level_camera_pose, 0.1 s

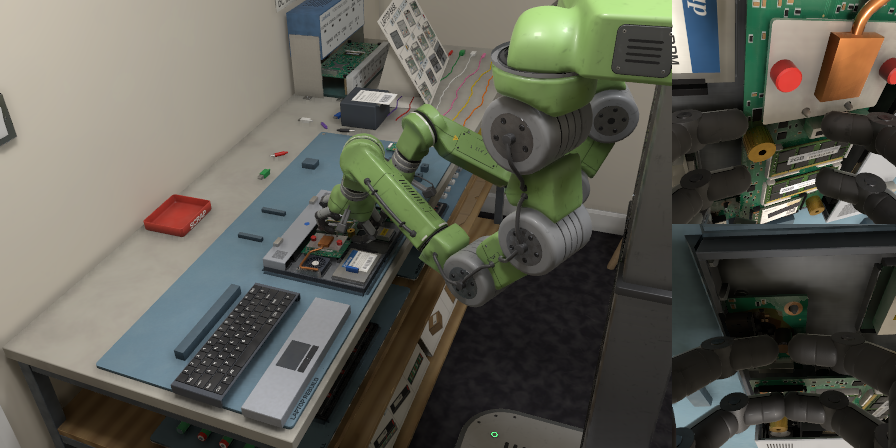R 41 848 1314, -40 90 18, -41 0 -91, 4, tips 18 -10 131, 18 10 131, -18 6 129, -18 -6 129. L -33 840 1233, -17 91 38, -92 -29 27, 38, tips 18 27 131, 18 -27 131, -18 -27 131, -18 27 130. Base. Camera 1726, -3 55 83, 100 6 0
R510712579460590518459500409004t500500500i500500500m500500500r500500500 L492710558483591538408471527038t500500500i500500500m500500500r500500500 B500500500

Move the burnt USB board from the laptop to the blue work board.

R510711579467593515459500409000t500504497i500492496m500495497r500505497 L491709558482591539408471527023t500500501i500512495
